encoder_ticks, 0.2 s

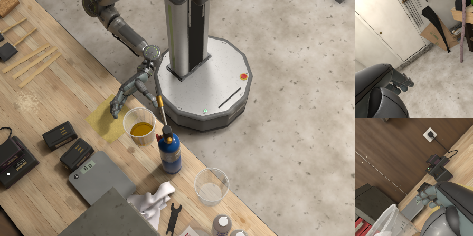R joints -46 24 132 116 70 0, 224 -609 92, 86 -50 -12, -50 -87 0, 114, tips 18 -24 141, 25 135 142, 5 136 143, -15 136 138, -33 132 116. L joints 21 136 124 119 -53 37, 444 408 526, 0 0 -100, -100 0 0, 114, tips 18 13 147, 25 -124 148, 5 -124 149, -15 -125 145, -33 -123 122. Torso joints 825. Camera 873 -933 1549, -32 26 -91, 69 73 -3
1522,2325,3549,3367,2844,2047,114,18,-24,141,25,135,142,5,136,143,-15,136,138,-33,132,116,2289,3594,3454,3402,1443,2464,114,18,13,147,25,-124,148,5,-124,149,-15,-125,145,-33,-123,122,825

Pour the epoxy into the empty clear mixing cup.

1581,2360,3508,3403,2867,2037,114,18,-22,142,25,133,143,5,135,143,-15,134,140,-34,129,118,2289,3594,3454,3402,1443,2464,114,18,13,147,25,-124,148,5,-124,149,-15,-125,145,-33,-123,122,825
